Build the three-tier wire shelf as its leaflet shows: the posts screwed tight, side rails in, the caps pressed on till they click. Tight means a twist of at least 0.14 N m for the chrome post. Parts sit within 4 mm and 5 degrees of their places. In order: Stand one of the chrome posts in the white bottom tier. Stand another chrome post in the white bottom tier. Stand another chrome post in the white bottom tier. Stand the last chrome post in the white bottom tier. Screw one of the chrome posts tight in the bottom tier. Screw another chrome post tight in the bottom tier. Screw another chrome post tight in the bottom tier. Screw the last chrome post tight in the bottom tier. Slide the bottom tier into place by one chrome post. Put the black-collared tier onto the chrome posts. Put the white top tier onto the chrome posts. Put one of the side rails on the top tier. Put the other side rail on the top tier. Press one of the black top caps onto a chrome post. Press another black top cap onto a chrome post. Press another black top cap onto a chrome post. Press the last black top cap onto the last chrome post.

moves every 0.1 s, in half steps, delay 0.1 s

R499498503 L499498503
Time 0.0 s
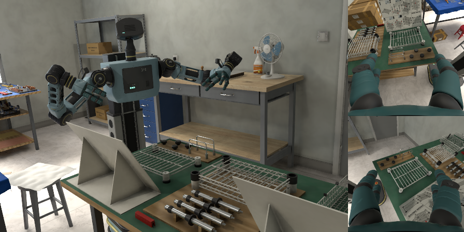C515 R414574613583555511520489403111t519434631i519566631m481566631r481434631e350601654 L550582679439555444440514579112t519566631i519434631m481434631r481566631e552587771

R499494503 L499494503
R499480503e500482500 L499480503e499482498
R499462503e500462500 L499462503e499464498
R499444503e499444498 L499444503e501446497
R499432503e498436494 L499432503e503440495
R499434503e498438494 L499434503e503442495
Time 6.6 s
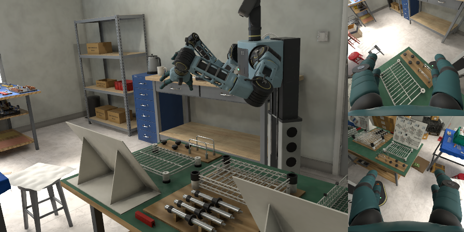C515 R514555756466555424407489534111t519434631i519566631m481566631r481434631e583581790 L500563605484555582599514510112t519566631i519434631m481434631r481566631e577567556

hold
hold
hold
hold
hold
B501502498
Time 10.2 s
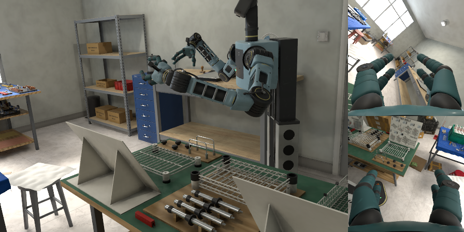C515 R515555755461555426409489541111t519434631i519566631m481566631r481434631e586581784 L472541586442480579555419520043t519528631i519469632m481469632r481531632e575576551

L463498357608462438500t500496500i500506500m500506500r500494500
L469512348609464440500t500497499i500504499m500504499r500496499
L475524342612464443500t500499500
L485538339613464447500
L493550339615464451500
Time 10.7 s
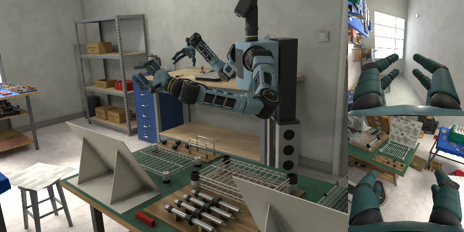C515 R515555755461555426409489541111t519434631i519566631m481566631r481434631e586581784 L464542556415466540519409462028t519522631i519478631m481478631r481522631e583578550

L503564339616462455500
L513574343616460457500
L523588348618458461500
L534596355619456464500
L546606366618454469500
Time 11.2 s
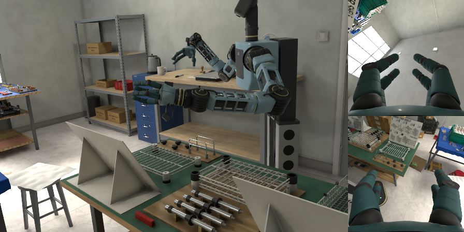C515 R515555755461555426409489541111t519434631i519566631m481566631r481434631e586581784 L465556524402481493514458410028t519522631i519478631m481478631r481522631e592575547

L557612375617450471500e533462485
L567618388615448474500e530468488
L578622402614444474500
L587624418612440477500
L596624434610436477500
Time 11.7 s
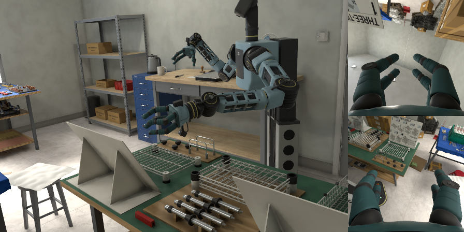C515 R515555755461555426409489541111t519434631i519566631m481566631r481434631e586581784 L477579500410518460544527414028t519522631i519478631m481478631r481522631e599568545

L606624452608432478500
L614620468606428477500
L620614487603424476500
L625606502601420474500e508512506
L628596520596416472500
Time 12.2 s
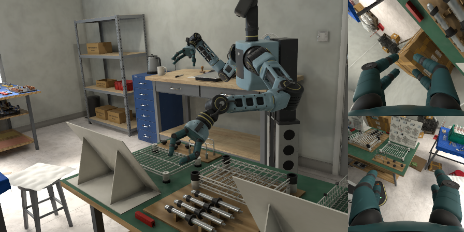C515 R515555755461555426409489541111t519434631i519566631m481566631r481434631e586581784 L499604491438563453577560478028t519522631i519478631m481478631r481522631e603571546

L631584536593412468500
L630574551588412461500
L623568557583416459500
L590578547566436458500
L554590531549460463500
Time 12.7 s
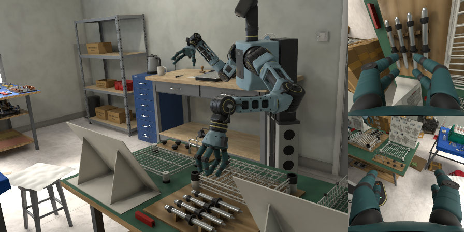C515 R515555755461555426409489541111t519434631i519566631m481566631r481434631e586581784 L524621499477595478577532555028t519522631i519478631m481478631r481522631e604573547

L525582513529480474500
L511562503e468488491
L504534499
hold
hold
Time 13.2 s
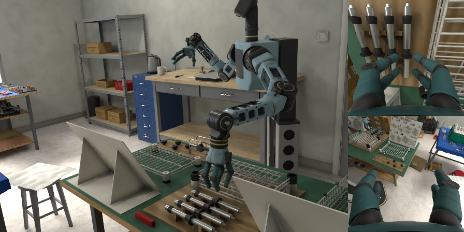C515 R515555755461555426409489541111t519434631i519566631m481566631r481434631e586581784 L529634502492599493572510569028t519522631i519478631m481478631r481522631e598571546

L503500501
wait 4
L503498501
hold
L503498501
hold
hold
L503506501
L502514499
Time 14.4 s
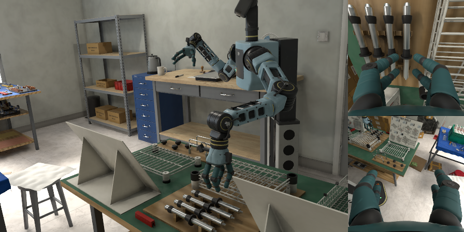C515 R515555755461555426409489541111t519434631i519566631m481566631r481434631e586581784 L529635502492599493572510569028t519522631i519478631m481478631r481522631e598571546

L500532500
L497548499
L496558499
L497558497
L497548499
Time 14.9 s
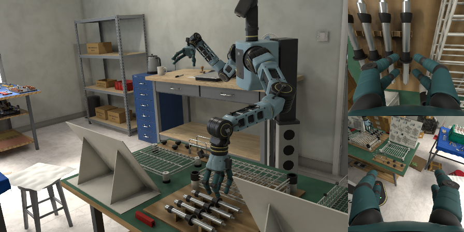C515 R515555755461555426409489541111t519434631i519566631m481566631r481434631e586581784 L528641502493599493572510569028t519522631i519478631m481478631r481522631e596573546

L499534498
hold
L502508499
hold
hold
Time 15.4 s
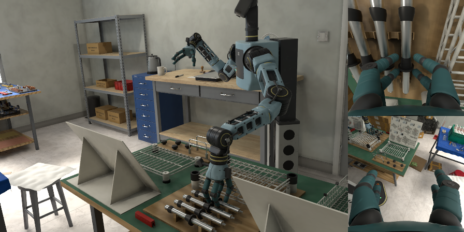C515 R515555755461555426409489541111t519434631i519566631m481566631r481434631e586581784 L528648501492599493572510569028t519522631i519478631m481478631r481522631e593576547

hold
L500502500t500494500i500504501m500504501r500496501
L500504500
Li500504500m500504500r500496500
L503502501t500496500i500505500m500505500r500495500
Lt500497498i500505498m500505498r500495498
